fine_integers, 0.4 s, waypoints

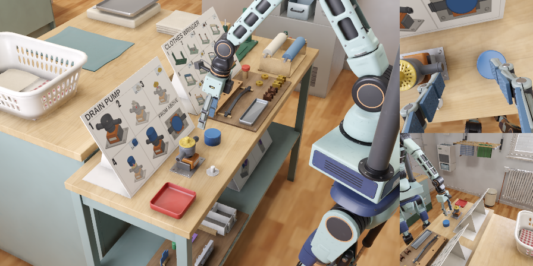R 495 188 132, 18 12 -98, 40 -91 -4, 72. Camera -443 1108 1051, 58 -55 -60, -69 -73 0
49458,18783,13159,-29824,-6224,-3108,7224

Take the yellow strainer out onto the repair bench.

47195,28019,16904,-27526,-8238,-7776,7224
